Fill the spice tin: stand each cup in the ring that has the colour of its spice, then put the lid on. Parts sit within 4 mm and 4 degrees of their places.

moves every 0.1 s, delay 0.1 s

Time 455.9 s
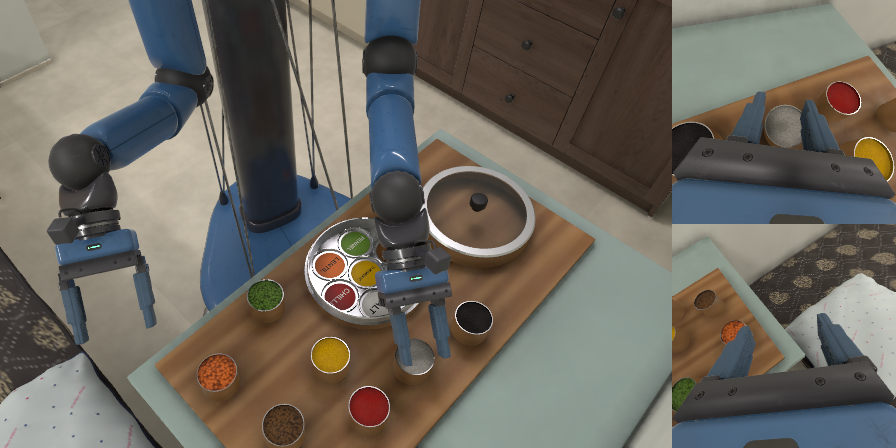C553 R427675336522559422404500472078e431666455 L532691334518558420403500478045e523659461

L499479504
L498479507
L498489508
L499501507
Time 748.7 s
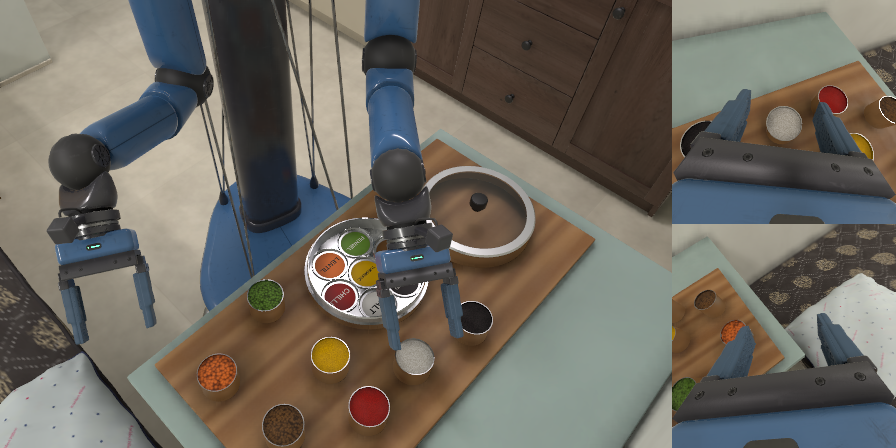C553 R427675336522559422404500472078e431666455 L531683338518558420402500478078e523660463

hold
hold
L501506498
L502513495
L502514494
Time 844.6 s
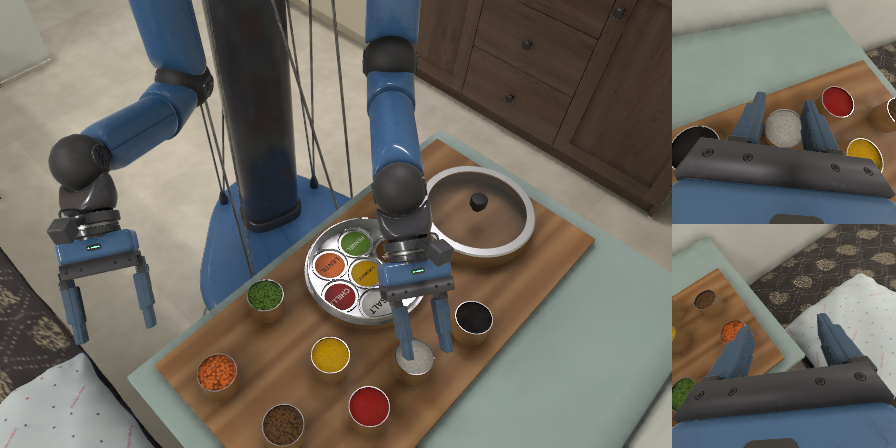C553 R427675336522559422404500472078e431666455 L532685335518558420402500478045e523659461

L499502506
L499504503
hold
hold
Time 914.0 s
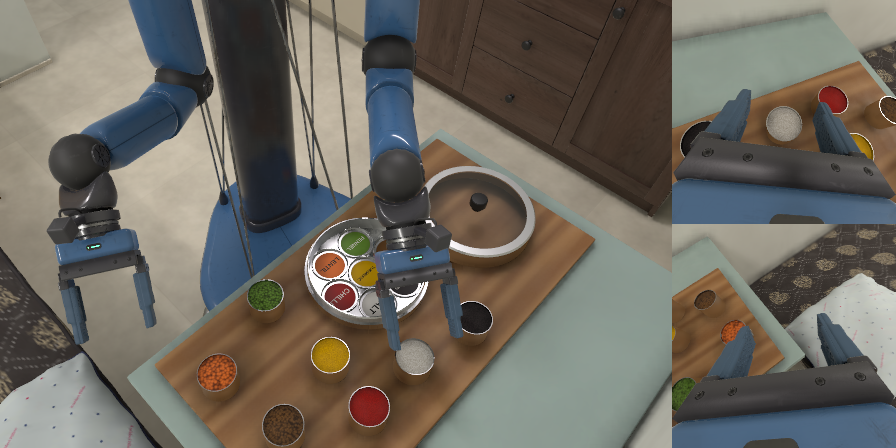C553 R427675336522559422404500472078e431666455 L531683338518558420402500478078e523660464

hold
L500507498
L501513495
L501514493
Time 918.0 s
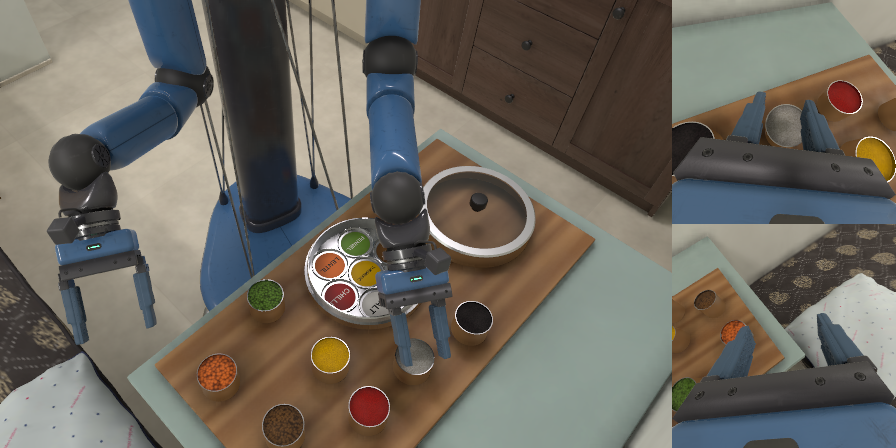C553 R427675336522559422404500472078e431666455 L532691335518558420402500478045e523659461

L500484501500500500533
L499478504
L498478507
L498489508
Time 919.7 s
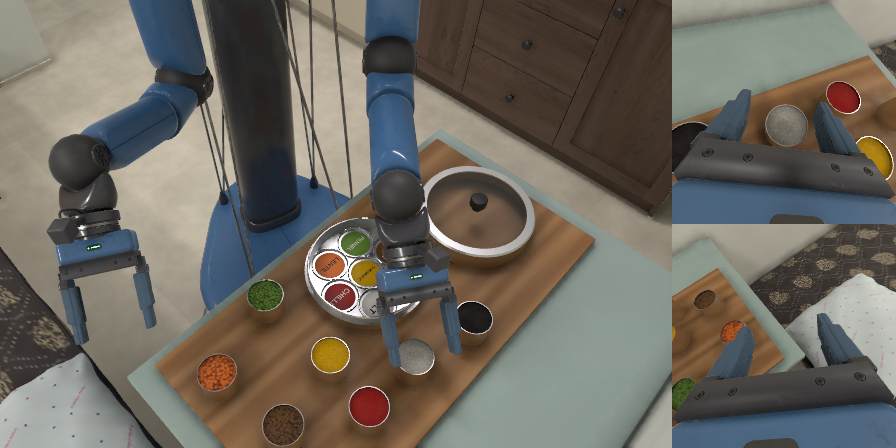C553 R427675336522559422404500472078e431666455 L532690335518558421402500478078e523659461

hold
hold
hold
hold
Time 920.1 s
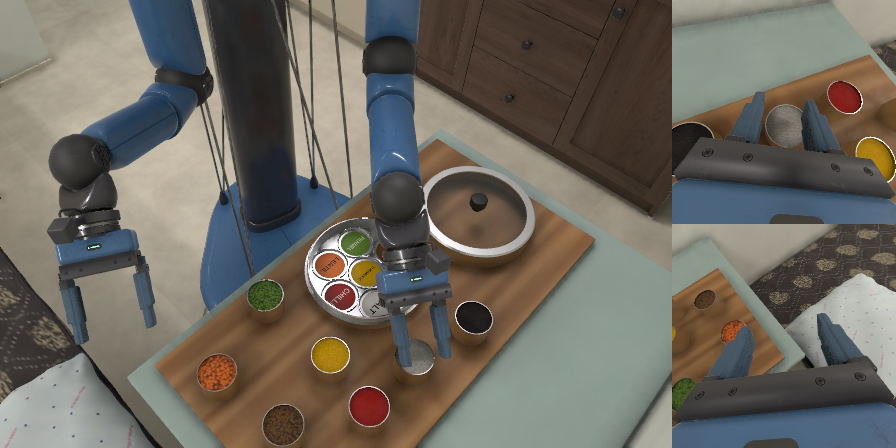C553 R427675336522559422404500472078e431666455 L532691334518558421402500478045e523659461

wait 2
L500492501
L500484501500500500533
L499479504
L498478507
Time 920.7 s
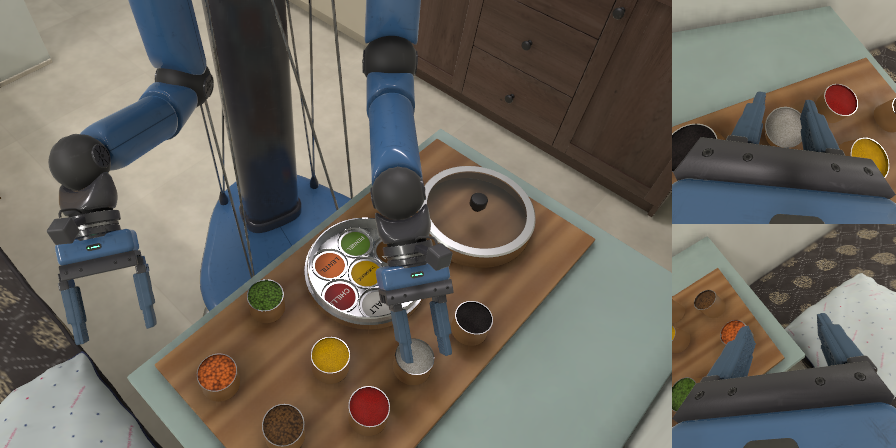C553 R427675336522559422404500472078e431666455 L532688335518558421402500478045e523659461

L498489508
L499501506
L500504503
hold
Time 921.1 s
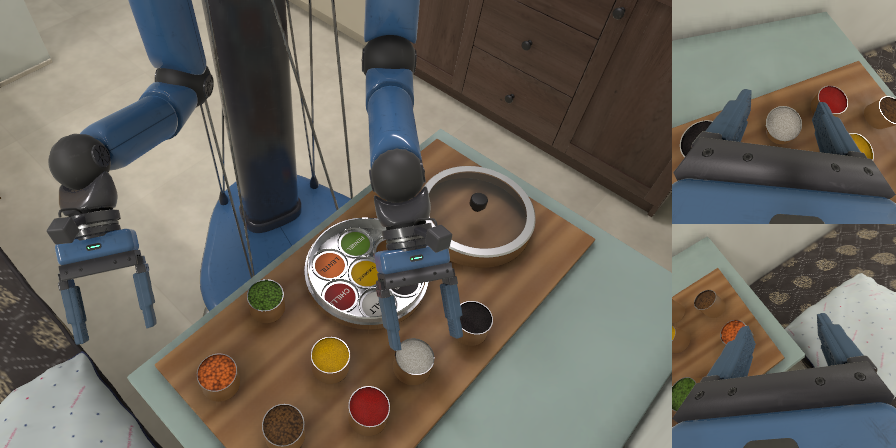C553 R427675336522559422404500472078e431666455 L531683337518558421402500478077e523660463

hold
hold
L500506498
L501513495
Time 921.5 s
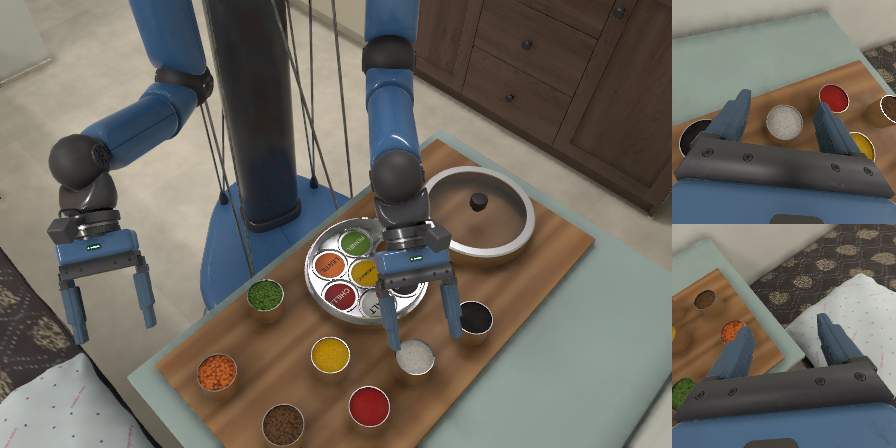C553 R427675336522559422404500472078e431666455 L531684338518558421402500478078e523660464

L502514494
L501512494
L500509496
L500506498499500500467
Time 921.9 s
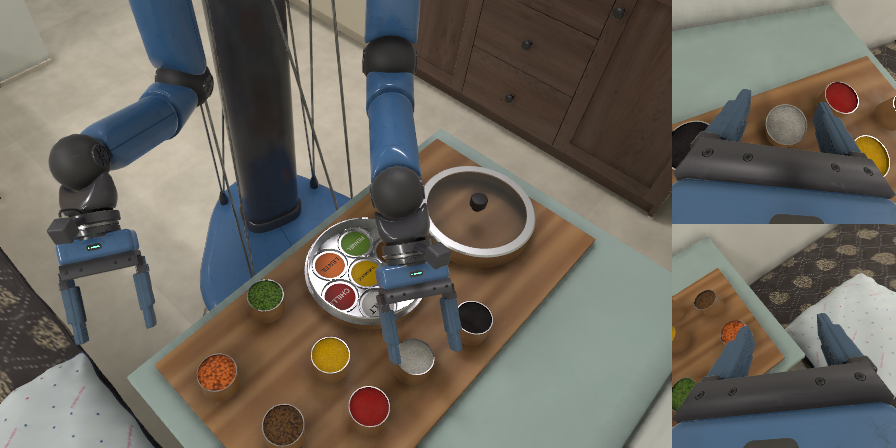C553 R427675336522559422404500472078e431666455 L532690335518558421402500478078e523659462

L501503499
L501502499
hold
hold
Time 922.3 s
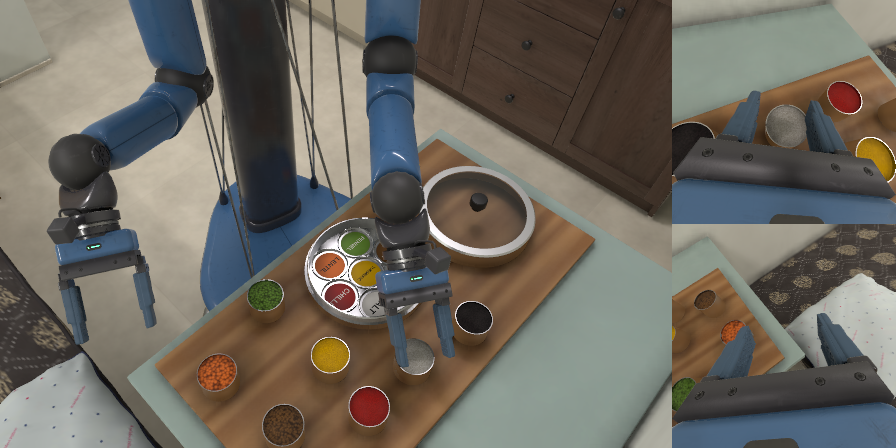C553 R427675336522559422404500472078e431666455 L532691334518557420402500478050e523659461

hold
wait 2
L499492501
L499484501500500500533
L499479504
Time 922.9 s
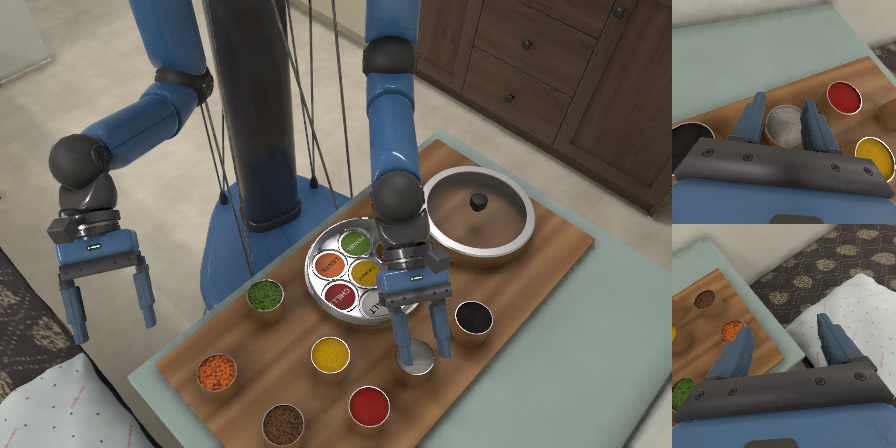C553 R427675336522559422404500472078e431666455 L532690335518557420402500478045e523659461

L499478507
L499489508
L499501506
L499504503
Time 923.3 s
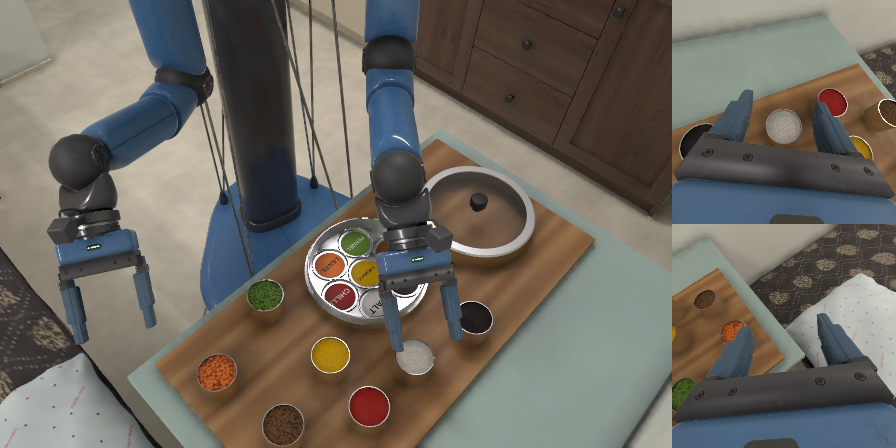C553 R427675336522559422404500472078e431666455 L531682337518557420402500478078e523659463

L500502501
hold
hold
L500506497
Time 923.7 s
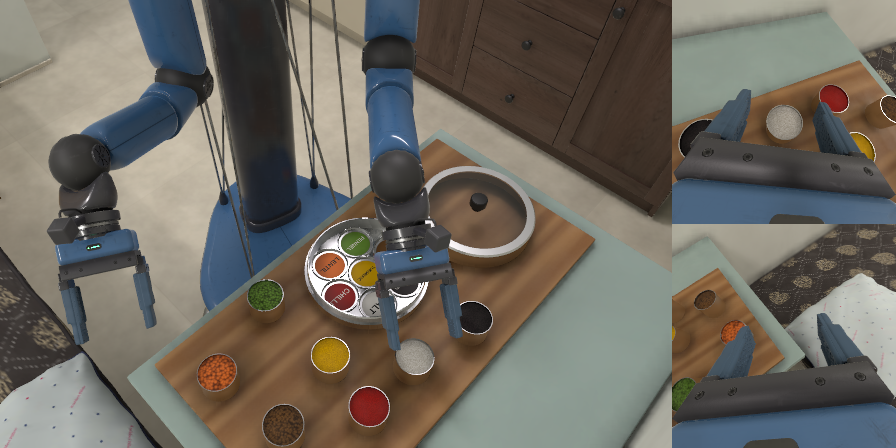C553 R427675336522559422404500472078e431666455 L531683338518557420402500478078e523660464

L501512495
L501513494
L501512494
L501509495
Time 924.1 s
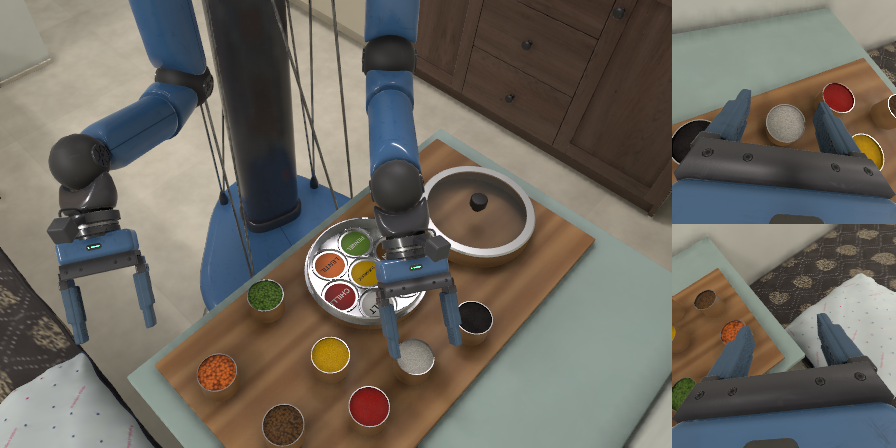C553 R427675336522559422404500472078e431666455 L532688336518557420402500478078e523659463

L501506497500500500467
L500504499
L500502500
hold
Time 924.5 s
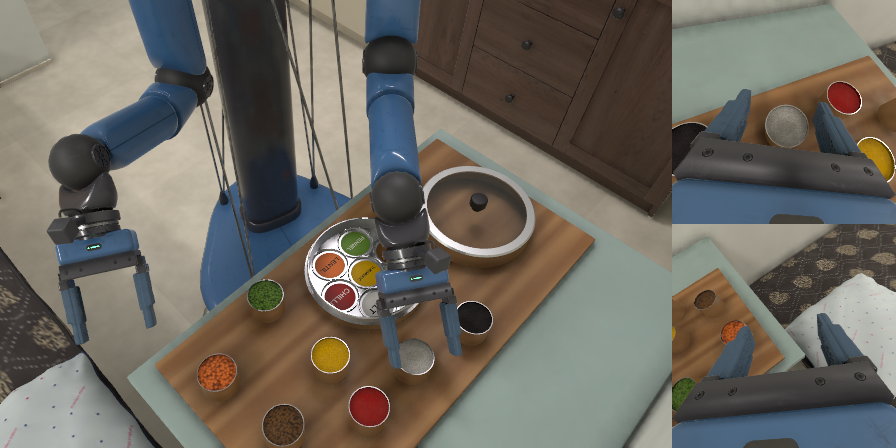C553 R427675336522559422404500472078e431666455 L532691334518557420402500478077e523659461

hold
hold
hold
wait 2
L500492500
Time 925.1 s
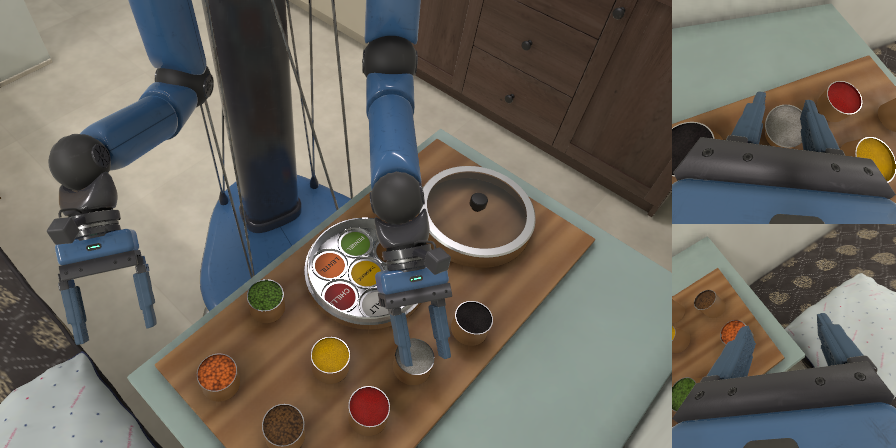C553 R427675336522559422404500472078e431666455 L532691334518557420402500478045e523659461

L500484501500500500533
L499478504
L498478507
L498489508
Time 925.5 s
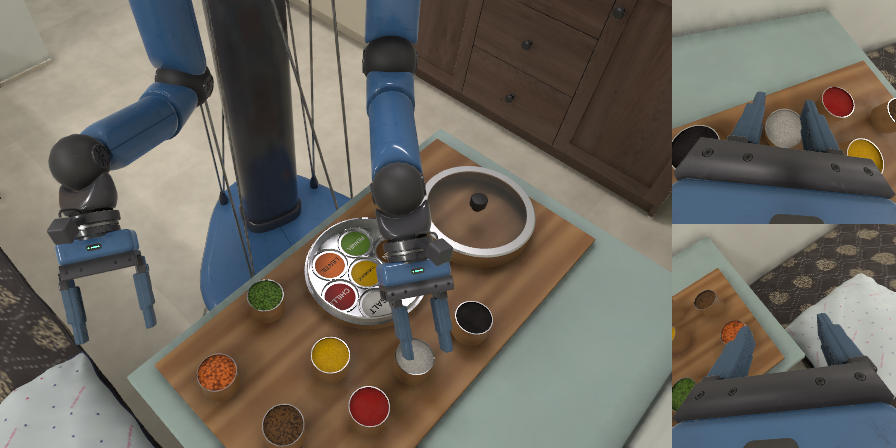C553 R427675336522559422404500472078e431666455 L532685335518557420402500478045e523659462

L499501506
L500505503
L500502501
hold
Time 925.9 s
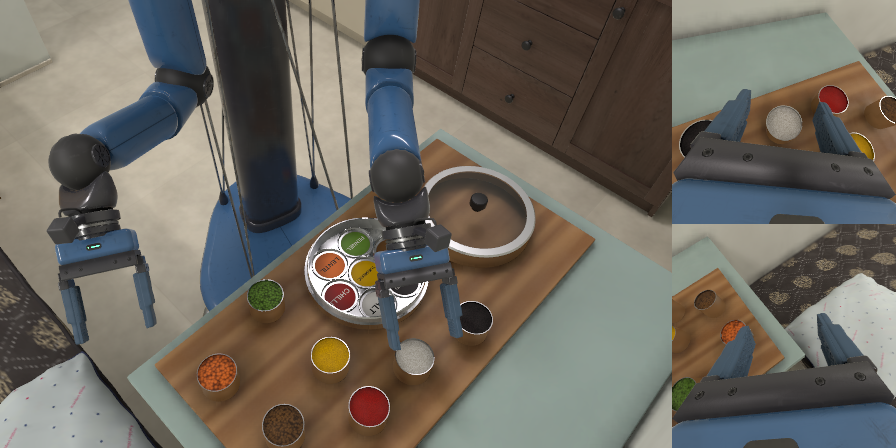C553 R427675336522559422404500472078e431666455 L531683338518557420402500478078e523660464

hold
L501507498
L501513495
L501514494
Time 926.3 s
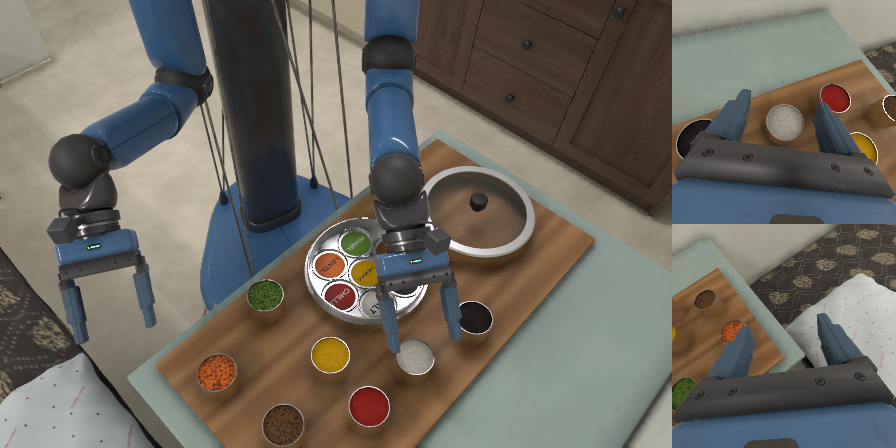C553 R427675336522559422404500472078e431666455 L531685337518558420402500478078e523660464

L501512494
L501509496
L501505497500500500467
L500503499
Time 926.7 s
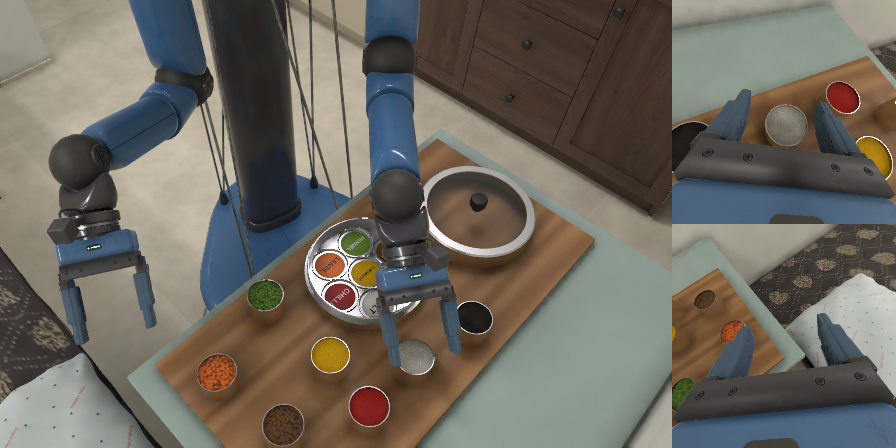C553 R427675336522559422404500472078e431666455 L532690335518557420402500478078e523659462

L500502499
hold
hold
hold
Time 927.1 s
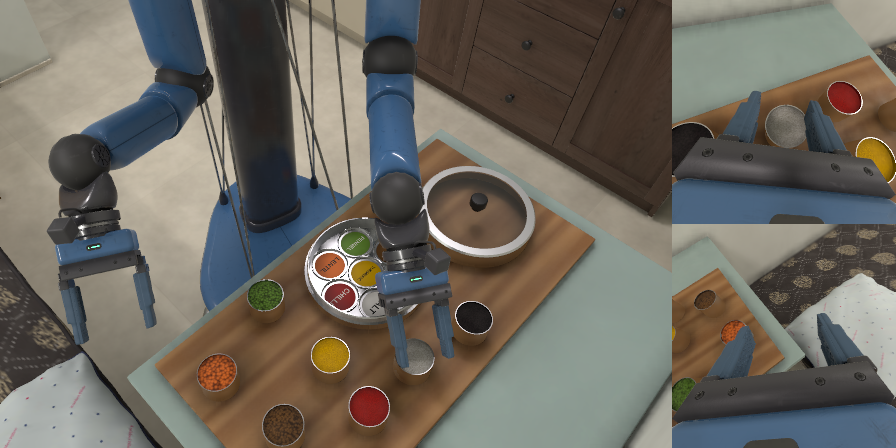C553 R427675336522559422404500472078e431666455 L532691334518558420402500478048e523659461

hold
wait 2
L500492501
L500484501500500500533
L499479504
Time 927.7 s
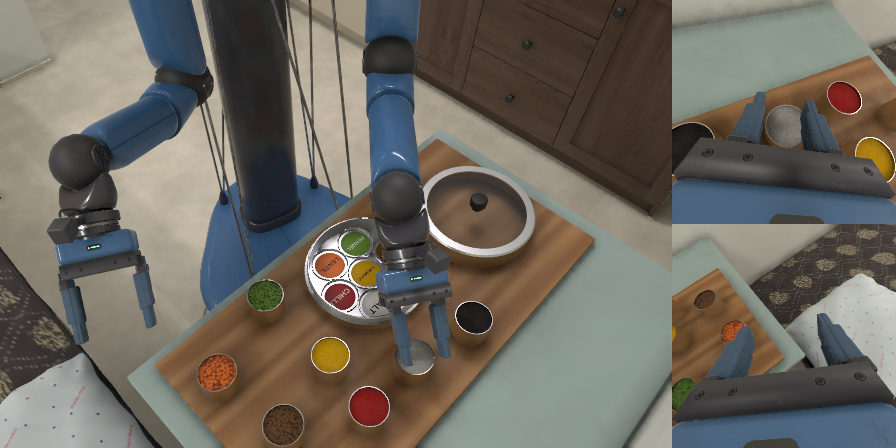C553 R427675336522559422404500472078e431666455 L532690335518558420402500478045e523659461

L498478507
L498489508
L499501506
L500504503
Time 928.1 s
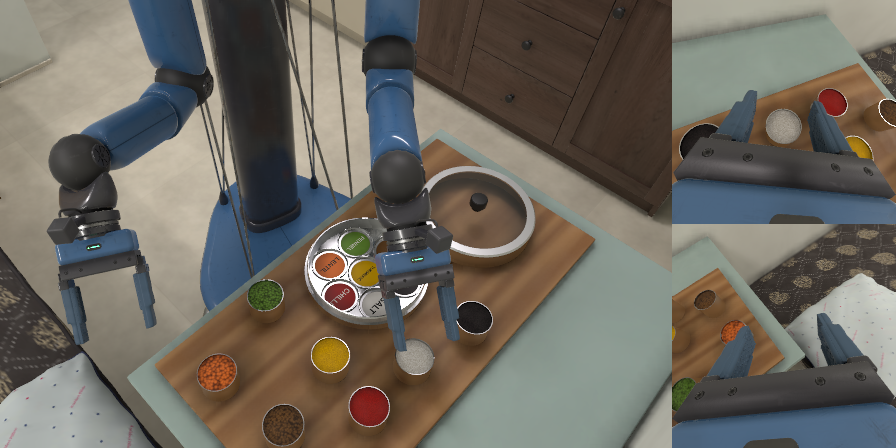C553 R427675336522559422404500472078e431666455 L531682337518558420402500478072e523659463

hold
hold
L500507498
L501513495
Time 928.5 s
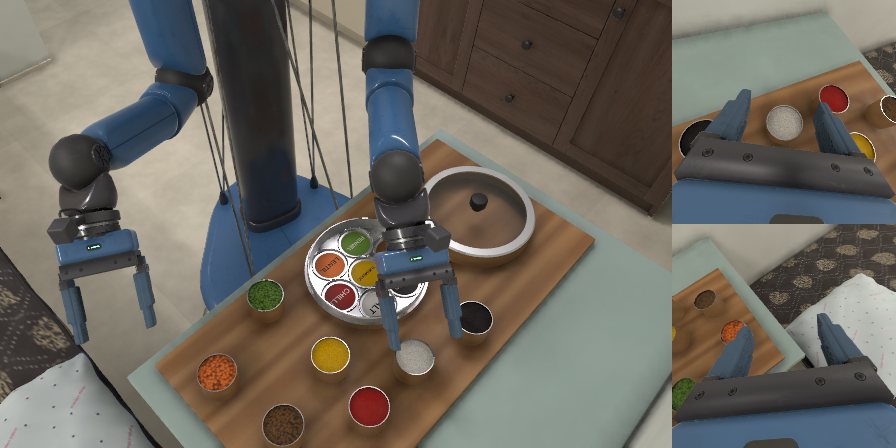C553 R427675336522559422404500472078e431666455 L531683338518558420402500478078e523660464

L501513494
L501512494
L501509496
L501506498500500500467
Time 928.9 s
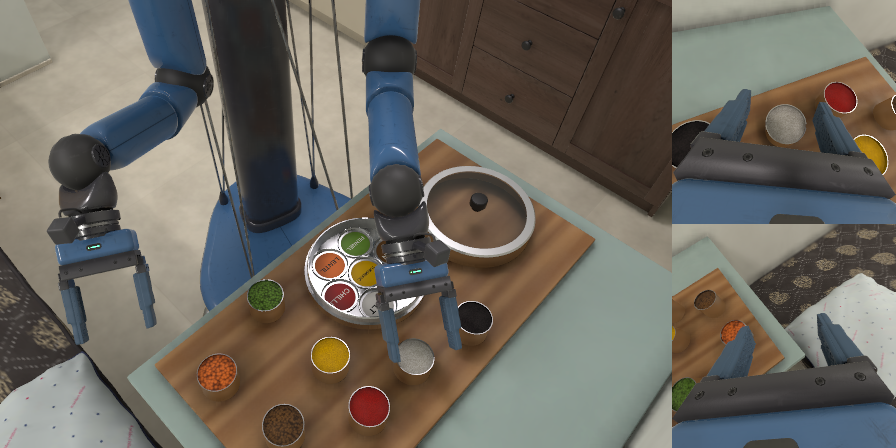C553 R427675336522559422404500472078e431666455 L532689335518558420402500478078e523659462

L500503499
L500502499
hold
hold
